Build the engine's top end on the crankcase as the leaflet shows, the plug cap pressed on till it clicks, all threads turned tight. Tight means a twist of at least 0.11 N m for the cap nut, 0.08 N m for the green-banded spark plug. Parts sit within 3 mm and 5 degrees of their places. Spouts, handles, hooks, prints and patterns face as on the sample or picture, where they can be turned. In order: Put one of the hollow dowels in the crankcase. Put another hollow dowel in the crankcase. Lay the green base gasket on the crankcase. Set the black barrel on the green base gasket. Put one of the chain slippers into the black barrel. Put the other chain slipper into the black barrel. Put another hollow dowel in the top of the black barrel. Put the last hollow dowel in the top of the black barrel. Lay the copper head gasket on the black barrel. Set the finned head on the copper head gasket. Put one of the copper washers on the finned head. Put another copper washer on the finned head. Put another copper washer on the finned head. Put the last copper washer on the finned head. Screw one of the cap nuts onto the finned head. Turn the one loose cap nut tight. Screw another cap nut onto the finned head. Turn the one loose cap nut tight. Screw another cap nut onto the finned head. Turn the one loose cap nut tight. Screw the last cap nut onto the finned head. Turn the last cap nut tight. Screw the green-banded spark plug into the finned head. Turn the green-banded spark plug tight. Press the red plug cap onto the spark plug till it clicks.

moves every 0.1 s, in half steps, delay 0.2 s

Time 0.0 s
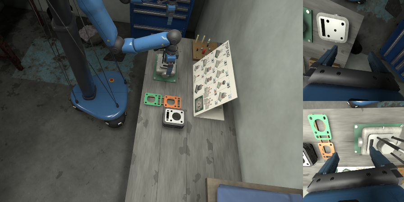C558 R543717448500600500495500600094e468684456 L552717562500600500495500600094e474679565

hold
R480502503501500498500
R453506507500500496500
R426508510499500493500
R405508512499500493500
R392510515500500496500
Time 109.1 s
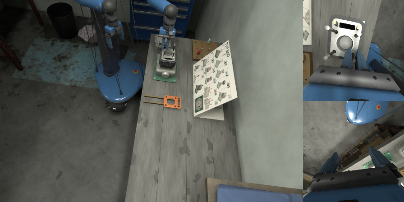C558 R463709487508599494560500580094e398661542 L541715485497597474401500512016e511673573

hold
L502490522
L506480544501502498505
L518482555504510497500
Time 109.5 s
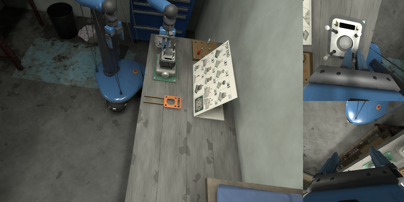C558 R463709487508599494560500580094e398661542 L541715485496597474401499512016e511673573

L534492559507522499500
L558504561512534499500
L576514561515542497500
L582520558514544494500
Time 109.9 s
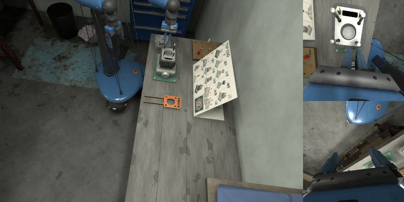C558 R463709487508599494560500580094e398661542 L545712497495597477402500520017e511674578

L585520557513542493500
L587520558513540493500
L585520557513538493500
L585522557512538490500
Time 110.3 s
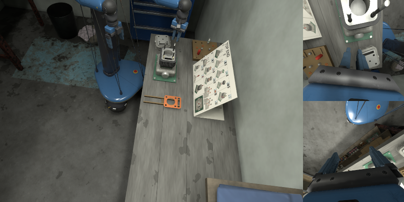C558 R464709486508599494560500580094e398661542 L563716509493599489413500550021e517673577

L586520555510538490500
L588520556509538491500
L587520558509538491500
L587518558508538489500
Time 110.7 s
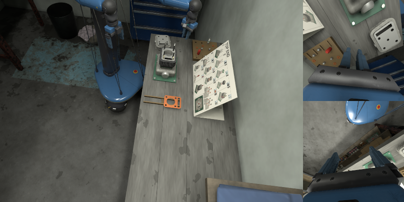C558 R463709487508599494560500580094e398661542 L582720522497600498431499573021e524671575

L585518557508538486500
L588518556508540486500
L588518556507540488500
L591518551503540486500
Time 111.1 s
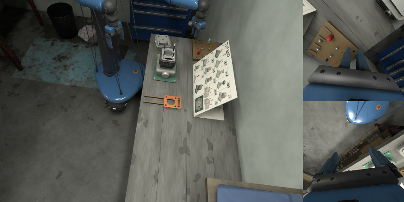C558 R463709487508599494560500580094e398661542 L601725534505600504455499589021e531669576

L591522546501542485500
L592524540501542485500
L589526532500542484500
L574524519499536486500
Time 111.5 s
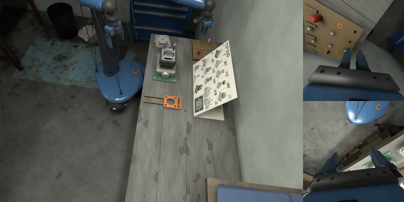C558 R463709487508599494560500580094e398661542 L621730546516599504484499599021e540666577

L554518506498526490500
L530510500498514495500
hold
hold
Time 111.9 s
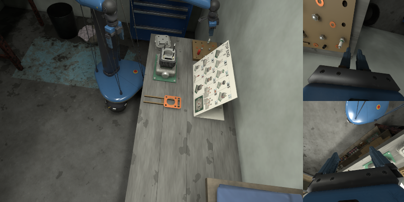C558 R464709487508599494560500580094e398661542 L637735551525597498511499599021e549661578

hold
B501499500
B505496500
B512491500
